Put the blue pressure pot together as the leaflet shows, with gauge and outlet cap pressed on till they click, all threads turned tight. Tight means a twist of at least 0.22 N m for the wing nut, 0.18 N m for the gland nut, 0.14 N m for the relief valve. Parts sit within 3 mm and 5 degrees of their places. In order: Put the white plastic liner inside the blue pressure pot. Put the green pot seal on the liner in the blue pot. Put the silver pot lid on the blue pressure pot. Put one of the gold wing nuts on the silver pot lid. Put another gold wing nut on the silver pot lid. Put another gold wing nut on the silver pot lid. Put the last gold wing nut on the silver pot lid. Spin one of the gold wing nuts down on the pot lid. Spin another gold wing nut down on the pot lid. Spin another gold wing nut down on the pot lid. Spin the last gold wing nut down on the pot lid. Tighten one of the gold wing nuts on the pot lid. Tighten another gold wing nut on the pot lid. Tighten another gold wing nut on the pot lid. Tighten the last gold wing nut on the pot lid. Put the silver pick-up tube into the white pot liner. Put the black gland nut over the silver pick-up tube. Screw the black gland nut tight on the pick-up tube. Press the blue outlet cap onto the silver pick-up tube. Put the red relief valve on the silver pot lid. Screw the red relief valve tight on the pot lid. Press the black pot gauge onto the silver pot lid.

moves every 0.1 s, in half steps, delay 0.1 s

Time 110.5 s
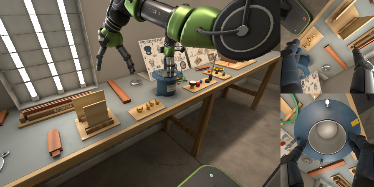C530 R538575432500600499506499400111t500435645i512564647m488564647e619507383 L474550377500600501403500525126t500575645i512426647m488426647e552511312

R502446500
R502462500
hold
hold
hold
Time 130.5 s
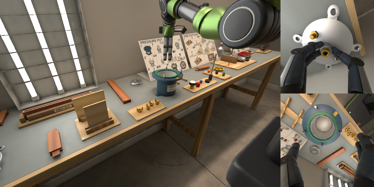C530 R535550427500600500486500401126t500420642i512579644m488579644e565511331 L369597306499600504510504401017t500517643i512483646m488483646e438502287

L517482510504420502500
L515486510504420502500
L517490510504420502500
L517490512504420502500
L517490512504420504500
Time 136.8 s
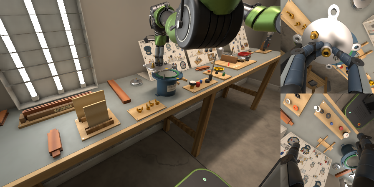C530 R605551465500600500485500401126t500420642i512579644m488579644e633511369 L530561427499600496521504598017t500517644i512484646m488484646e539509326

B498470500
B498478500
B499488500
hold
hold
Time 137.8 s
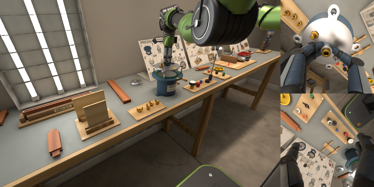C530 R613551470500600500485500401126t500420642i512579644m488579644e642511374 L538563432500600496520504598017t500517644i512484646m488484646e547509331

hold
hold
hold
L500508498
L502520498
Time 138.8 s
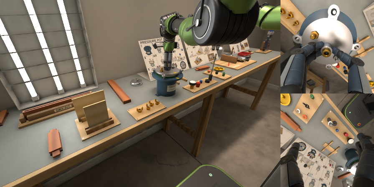C530 R613551470500600500485500401126t500420642i512579644m488579644e642511374 L538570432500600496520504598017t500518644i512484645m488484646e547509331

hold
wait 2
L500500498t500481492i500517493m500519492
Lt500493498i500506498m500507498
L500498498t500501500i500499500m500499500
L500494496t500502500i500498500m500498500
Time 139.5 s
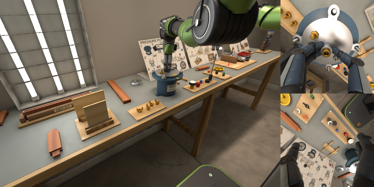C530 R613551470500600500485500401126t500420642i512579644m488579644e642511374 L538572432500600496520504598019t500519644i512483646m488483646e547509332

L500474496t500503500i500497500m500497500
L497454492500504500500t500499500i500501500m500501500
L481450474500514500500t500499500i500501500m500501500
L460462448500528500500i500501500m500501500
L435478420500542500500i500499500m500498500
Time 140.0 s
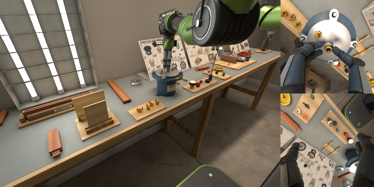C530 R613551470500600500485500401126t500420642i512579644m488579644e642511374 L536566430499600496524504597022t500521645i512482646m488482646e547509330

L417490400500552500500i500498500
L407498387500558500500t500496499
L405500385500564500500t500501500i500498500
L407514387500572502500i500498501m500499501
L414528391498580502500t500498501i500503501m500503500
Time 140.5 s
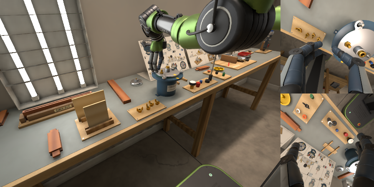C530 R613550470500600500485500401126t500420642i512579644m488579644e642511374 L516565407497600498564503577025t500521645i512480646m488480646e547511319

L425550403496588504500t500497500i500502500m500502500
L437564414495592507500t500487496i500510497m500510497
L446576425495596507500t500497499i500503499m500503499
L452580429495596509500t500489496i500510497m500510497
L455580434497596508500t500505502i500497501m500497501
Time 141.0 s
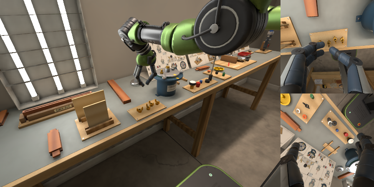C530 R613551470500600500485500401126t500420642i512579644m488579644e642511374 L503576391492600499596508528011t500514643i512486645m488486645e545511319

L460574442499596510500i500497502m500497502
L467562457499596510500t500507503m500495502
L477548474499596510500
L487534489499596506500
L496524496498596502500
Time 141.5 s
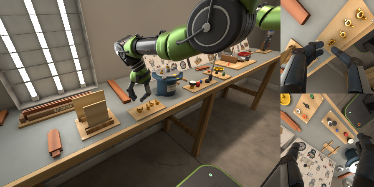C530 R613551470500600500485500401126t500420642i512579644m488579644e642511374 L496590381487599506591515460018t500518645i512483647m488483646e542510322

L503520494494596499500
L509516489491592495500
L511512489489578491500
L509508489491560491500
L507504491493538495500
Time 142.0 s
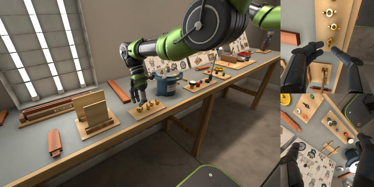C530 R613551470500600500485500401126t500420642i512579644m488579644e642511374 L497595380496600508545509411018t500518645i512483647m488483647e540510326

hold
hold
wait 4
L502500500
hold
hold
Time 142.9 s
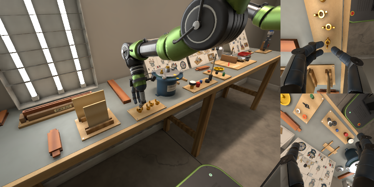C530 R613551470500600500485500401126t500420642i512579644m488579644e642511374 L497595379497600507538507408018t500518645i512483647m488483647e541510326

hold
L502518500500498500500
L502536500500496500500
L502550500
L502548500500496500500
L502536498
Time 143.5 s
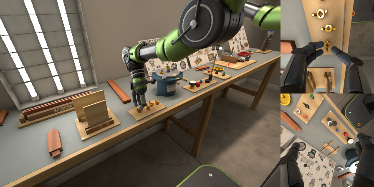C530 R613551470500600500485500401126t500420642i512579644m488579644e642511374 L497600380497600506539507408018t500518645i512483647m488483647e539509328

Lt500496500i500505500m500504500
L502508498m500505500
Lt500495500i500506500
Lt500495500i500506500m500505500
Lt500501500i500501499m500505500
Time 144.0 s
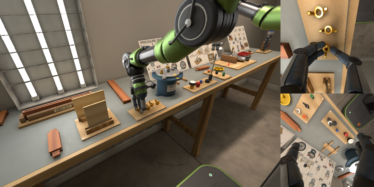C530 R613551470500600500485500401126t500420642i512579644m488579644e642511374 L498605380497600506540507409011t500515646i512487647m488487647e538509330

Lt500496498i500505497m500503498
Lt500491496i500508496m500506497
Lt500487494i500511496m500508496
hold
L500488498
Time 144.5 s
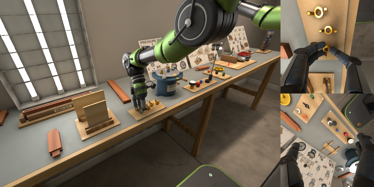C530 R613551470500600500485500401126t500420642i512579644m488579644e642511374 L498605380497600506540507409008t500513644i512488646m488489646e538509330

L500470500502502500500t500489496m500509497
L498452504504514500500t500490496
L496440515508532499500
L496432521512552501500
L495424525514570502500
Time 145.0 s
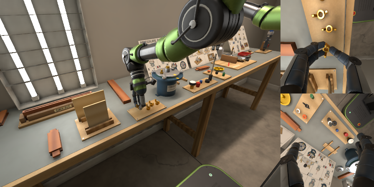C530 R613551470500600500485500401126t500420642i512579644m488579644e642511374 L497597381498600509530509405007t500513644i512488647m488489646e541510327

L498414520512582503500t500493498i500508497m500505498
L499406512506588503500m500506498
L502398500500590504500t500491497i500509496m500507497
L505390489494590505500t500489496i500510496m500508497
L508392497491584507500t500489495m500508496
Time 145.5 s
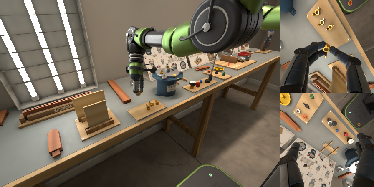C530 R613551470500600500485500401126t500420642i512579644m488579644e642511374 L497580385504599515478516404008t500513645i512488647m488489646e545510321

L513402527489576507500
L519428564490556505500
L525458602494534503500
L533484623
L540496630502504498500
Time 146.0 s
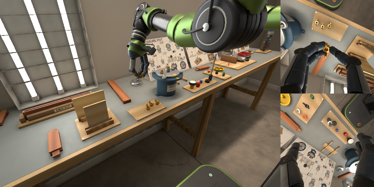C530 R613550470500600500485500401126t500420642i512579644m488579644e642511374 L500562395505600506433508426007t500513644i512488647m488489646e544510328

L550498629
L558496627
L567496622502498500500
L575496617
L582496612500498500500
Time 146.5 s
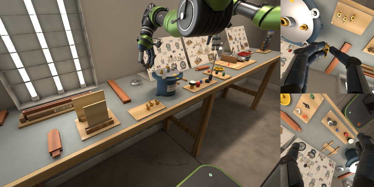C530 R613551470500600500485500401126t500420642i512579644m488579644e642511374 L512562422506600507433509426007t500513644i512488647m488489646e541503350

L588496607500498500500
L595496602500498500500
L603496596500498502500
L597500578498488502500
L581508558498472500500
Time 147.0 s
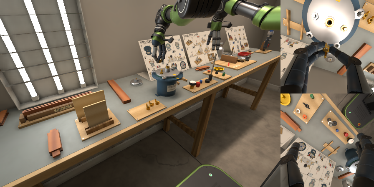C530 R613551470500600500485500401126t500420642i512579644m488579644e642511374 L529562443505600506434508425007t500513644i512488647m488489646e545494367

L554518534500460500500
L528524515500458500500
L510522503500466500500
hold
L500504496
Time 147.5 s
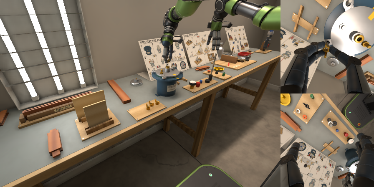C530 R613551470500600500485500401126t500420642i512579644m488579644e642511374 L540566451503600506453506412007t500513644i512488647m488489646e549483381

hold
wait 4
L498498496
hold
hold
hold
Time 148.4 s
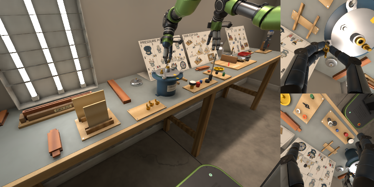C530 R613551470500600500485500401126t500420642i512579644m488579644e642511374 L540567451503600506457507410007t500513644i512488647m488489646e548482382

L501500494502500498500
L501502494504498498500i500511496
L501504492
L499504494502500498500
L500508496t500492497i500510496m500507497
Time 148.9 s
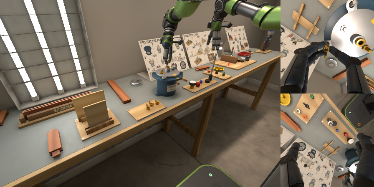C530 R613551470500600500485500401126t500420642i512579644m488579644e642511374 L540568451504600507457508410007t500513644i512488647m488489646e548483380

L500516496t500494498i500508496m500505498
L500520498
L500522496i500508497
L500514496
L500508496
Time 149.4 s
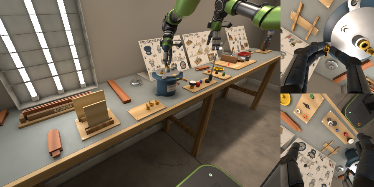C530 R613551470500600500485500401126t500420642i512579644m488579644e642511374 L540572451504600507457508410008t500513645i512489646m488489646e548481383

Lt500492497m500506498
hold
Lt500493498
Lt500492497i500509497
Lt500496499i500504499m500503499
L502498496t500500499i500501500m500501500
L502496496t500502500i500498500m500498500
Lt500503500i500497500m500497500
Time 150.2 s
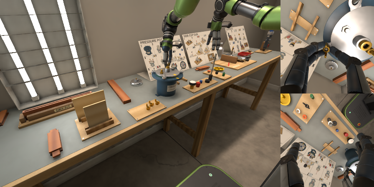C530 R613551470500600500485500401126t500420642i512579644m488579644e642511374 L540572451504600507457508410009t500514645i512488647m488488646e548480383

L500482496t500503500i500497500m500497500
L500460496500504500500
L495446492500520500500t500499500
L491444489502544500500t500500501i500498500m500499500
L471460469502556500500m500498500
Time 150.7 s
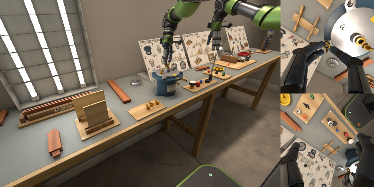C530 R613551470500600500485500401126t500420642i512579644m488579644e642511374 L540566451505600507451509413015t500517645i512485647m488485646e548484380

L441480438504550498500t500501500
L418494410504536498500t500501500
L410500389504526498500
L413500379504522498500
L420502370502522500500
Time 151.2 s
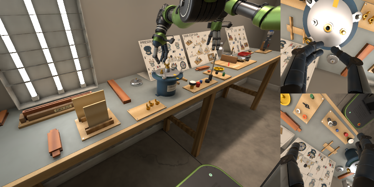C530 R613551470500600500485500401126t500420642i512579644m488579644e642511374 L525562434510599508427512433017t500518645i512483647m488483646e544501355

L429500367502522502500
L439500364500520504500
L447500361498518504500
L455500360496518504500
L461508361496518504500
